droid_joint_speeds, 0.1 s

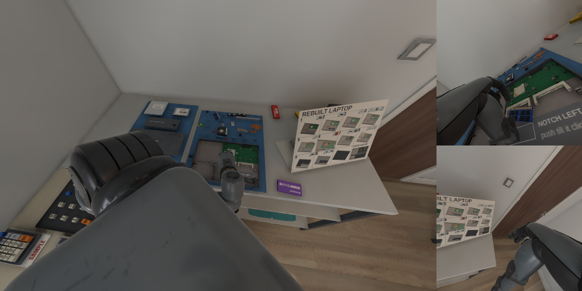R joints 59 74 -26 98 -108 88 -149, 581 -241 430, 0 0 -100, 100 0 0, 96, tips 17 -13 122, 29 106 123, 6 107 125, -18 107 121. L joints -28 23 -38 122 -52 -88 93, 349 263 49, 16 23 -96, -56 -78 -28, 19, tips 17 -22 108, 26 -71 109, 6 -44 75, -13 -40 67. Torso joints 736. Base. Head 48 55. Camera 99 53 661, 39 43 -82, 74 -68 0

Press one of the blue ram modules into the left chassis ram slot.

[0.00, 0.00, 0.00, 0.00, 0.00, 0.00, 0.00, 0.00, 0.000, 0.000, 0.000, 0.000, 0.000, 0.000, 0.000, 0.000, 0.000, 0.000, 0.000, 0.000, 0.18, -0.16, 0.13, -0.13, 0.32, -0.03, -0.16, 0.68, 0.000, 0.003, 0.010, 0.000, 0.000, 0.000, 0.000, 0.000, 0.000, 0.000, 0.000, 0.000, 0.000, 0.000, 0.000, 0.00, 0.00, 0.00]
